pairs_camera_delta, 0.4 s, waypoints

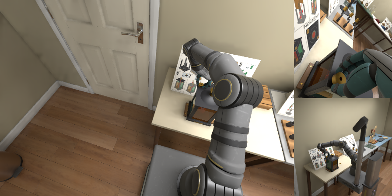R 288 -72 714, -1 55 84, 83 47 -30, 19, tips 11 22 105, 20 54 105, 6 54 106. Base. Head 16 56. Camera 747, 0 -56 -83

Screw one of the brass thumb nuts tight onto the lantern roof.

position x=-1 y=-1 z=+0 rotation rx=-0.6 ry=+12.3 rz=+18.0 grip=+4 thumb thumb_x=+1 thumb_y=-3 thumb_z=+0 index index_x=+0 index_y=+2 index_z=+0 middle middle_x=+0 middle_y=+2 middle_z=+0 | base forward=+0 left=+0 turn_left=+0.0 | head pan=-0.1 tilt=+0.0
